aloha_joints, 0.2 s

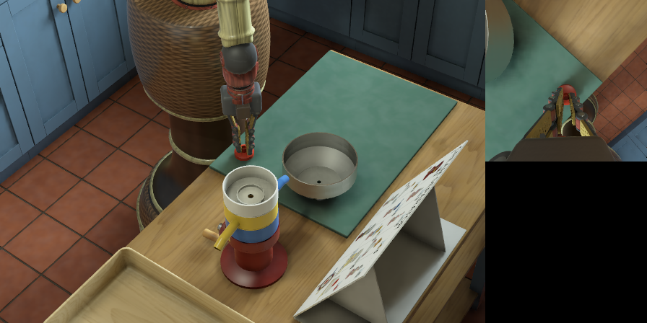R joints 31 14 47 105 0 14 8, 384 -214 46, -1 0 -100, -63 -78 0, 12. Torso joints 246. Camera 1427 -1200 1444, -51 48 -71, 71 70 -4
[0.546, 0.243, 0.825, 1.826, -0.006, 0.249, 0.140, 0.09, 0.246]

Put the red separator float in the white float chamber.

[0.547, 0.216, 0.812, 1.843, -0.004, 0.273, 0.138, 0.07, 0.246]
